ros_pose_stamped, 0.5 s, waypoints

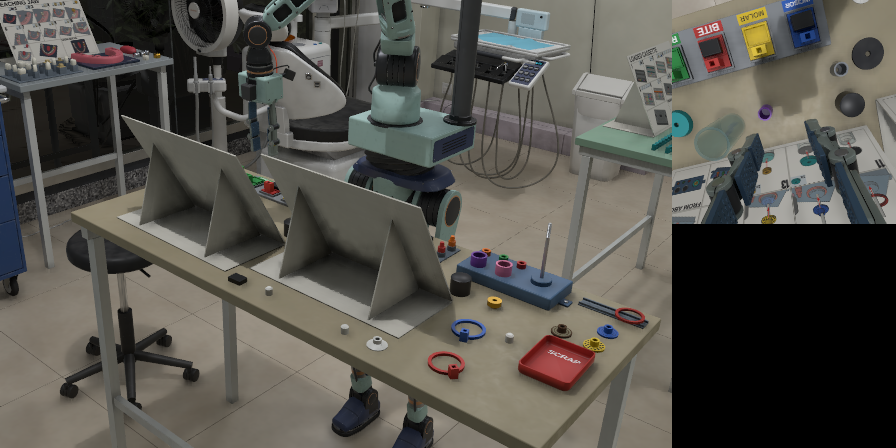R 380 -146 1061, -6 -1 -100, 1 100 -1, 48. Base. Camera 1662 1149 1676, -70 -58 -41, -64 76 3
pose: {position: {x: 0.3798, y: -0.1456, z: 1.0612}, orientation: {x: -0.004, y: -1.000, z: 0.003, w: 0.030}}
gripper: {position: 0.0479}
base: {forward: 0.0000, left: 0.0000, turn_left: 0.000}

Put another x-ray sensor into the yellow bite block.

pose: {position: {x: 0.5213, y: -0.0494, z: 1.1576}, orientation: {x: 0.010, y: -0.998, z: 0.001, w: 0.058}}
gripper: {position: 0.0470}
base: {forward: 0.0000, left: 0.0002, turn_left: 0.000}
